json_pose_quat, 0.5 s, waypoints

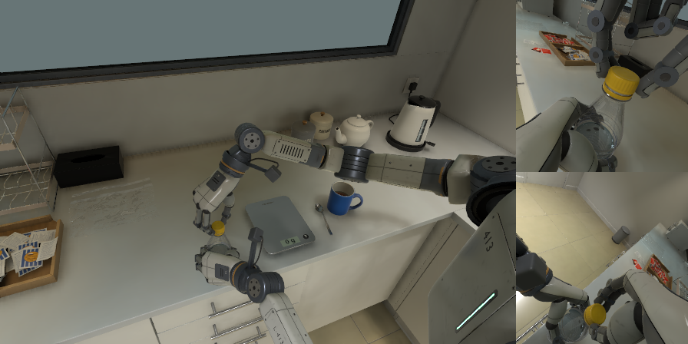R 555 -61 217, -1 0 -100, 44 90 0, 22, tips 14 26 124, 23 65 125, 7 62 124, -10 42 56, -21 41 51. L 560 -78 96, 35 -73 -59, -90 -44 1, 39, tips 15 -20 124, 21 -71 125, 4 -78 125, -13 -82 121, -28 -88 110. Camera 309 338 754, 28 -73 -63, -92 -39 5
{"right": {"position": [0.555, -0.061, 0.217], "rotation": [0.003, -0.226, -0.974, 0.002], "gripper": 0.022, "thumb": [0.014, 0.026, 0.124], "index": [0.023, 0.065, 0.125], "middle": [0.007, 0.062, 0.124], "ring": [-0.010, 0.042, 0.056], "little": [-0.021, 0.041, 0.051]}, "left": {"position": [0.560, -0.078, 0.096], "rotation": [0.244, 0.755, -0.472, 0.384], "gripper": 0.039, "thumb": [0.015, -0.020, 0.124], "index": [0.021, -0.071, 0.125], "middle": [0.004, -0.078, 0.125], "ring": [-0.013, -0.082, 0.121], "little": [-0.028, -0.088, 0.110]}}

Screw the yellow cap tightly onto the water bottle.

{"right": {"position": [0.553, -0.061, 0.214], "rotation": [0.003, -0.593, -0.806, 0.003], "gripper": 0.007, "thumb": [0.019, 0.058, 0.112], "index": [0.021, 0.049, 0.119], "middle": [0.006, 0.047, 0.118], "ring": [-0.010, 0.043, 0.056]}, "left": {"rotation": [0.244, 0.756, -0.471, 0.383], "gripper": 0.024, "thumb": [0.018, -0.050, 0.115], "index": [0.020, -0.057, 0.122], "middle": [0.005, -0.066, 0.122], "ring": [-0.012, -0.077, 0.121], "little": [-0.028, -0.089, 0.110]}}
